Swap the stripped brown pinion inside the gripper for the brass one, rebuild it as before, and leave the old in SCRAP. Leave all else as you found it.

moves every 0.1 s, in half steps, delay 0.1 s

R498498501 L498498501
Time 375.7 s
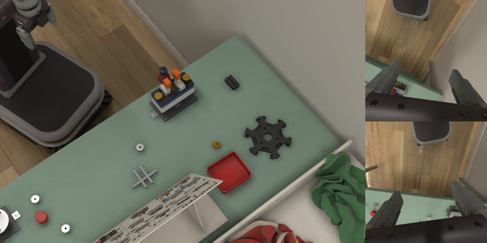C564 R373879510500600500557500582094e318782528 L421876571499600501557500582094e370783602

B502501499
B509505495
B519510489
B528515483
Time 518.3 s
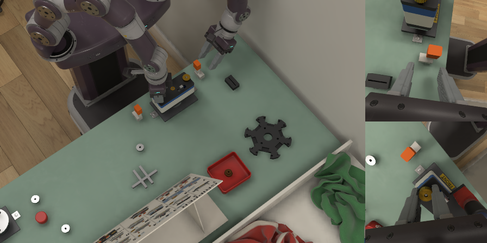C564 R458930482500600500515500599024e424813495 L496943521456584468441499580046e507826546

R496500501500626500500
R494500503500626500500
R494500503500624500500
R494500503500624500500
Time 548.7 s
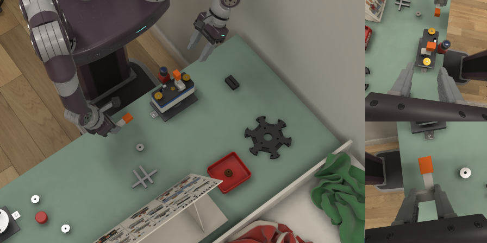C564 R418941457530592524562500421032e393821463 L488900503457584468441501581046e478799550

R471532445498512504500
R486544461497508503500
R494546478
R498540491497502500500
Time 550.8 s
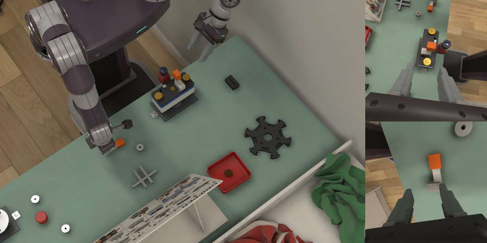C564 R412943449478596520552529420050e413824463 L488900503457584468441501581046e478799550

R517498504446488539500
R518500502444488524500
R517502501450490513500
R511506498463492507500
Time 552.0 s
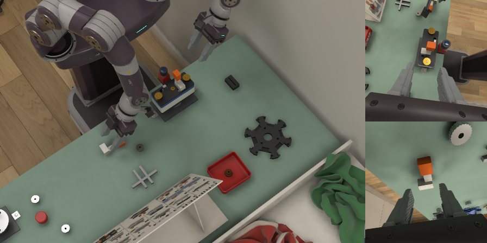C564 R417945449455584470555500417050e428830478 L488900503457584468441501581046e478799550

R486532494501498501500
R483534491
R485528492
R490518495499500499460
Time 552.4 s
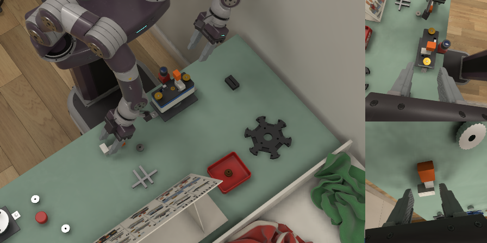C564 R414952448454583470556501417050e429836475 L488900503457584468441501581046e478799550

R494506500499500499460
R497500500500500500465
R497500500
R497498500
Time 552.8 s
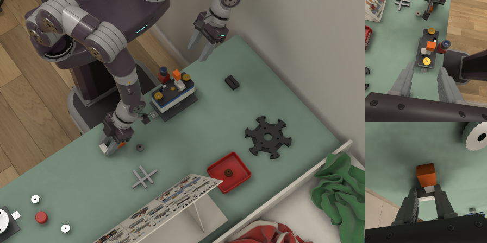C564 R413953447454583470555501417032e428837474 L488900503457584468441501581046e478799550

R497488500
R499476501501500499500
R501466507513504499500
R503464519527508500500
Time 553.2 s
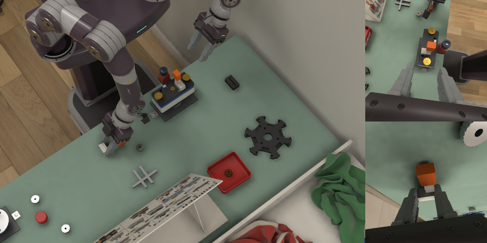C564 R413950447455584471556501417032e427833475 L488900503457584468441501581046e478799550

R514472530544510495500
R522482539554510486500
R529490544558510474500
R532494544555510469500
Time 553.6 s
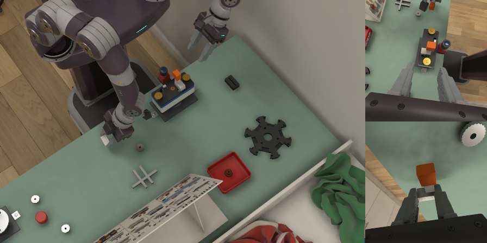C564 R417945453460591501551523418032e422826469 L488900503457584468441501581046e478799550

R533496543551510461500
R535498541547510454500
R536498540542510448500
R538498536537510445500
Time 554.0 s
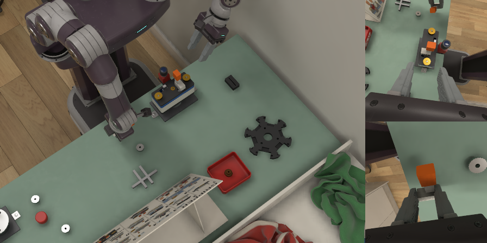C564 R424944462487593534555536425032e415826462 L488900503457584468441501581046e478799550

R540500532531512442500
R538500530527512440500
R537502529520514439500
R537504526514514438500
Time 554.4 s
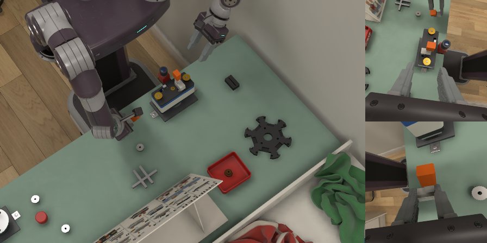C564 R432945468525582552563527427032e407832455 L488900503457584468441501581046e478799550

R534510520507516439500
R529516514501516445500
R518522508496514460500
R508526503495510477500
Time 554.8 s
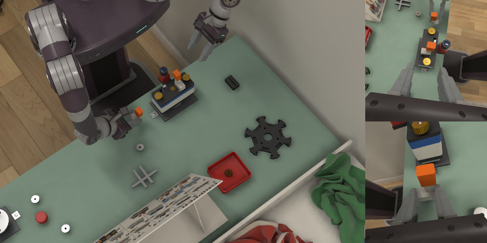C564 R438948472559563551562505422032e401843450 L488900503457584468441501581046e478799550

R503524503498506489500
R501518501499502496514
R500508500
hold
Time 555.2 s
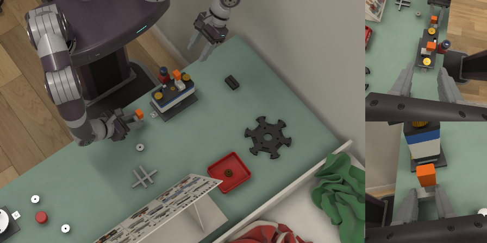C564 R439952472565559548559500420046e400849449 L488900503457584468441501581046e478799550

hold
R499498501
R492494497
R485486492
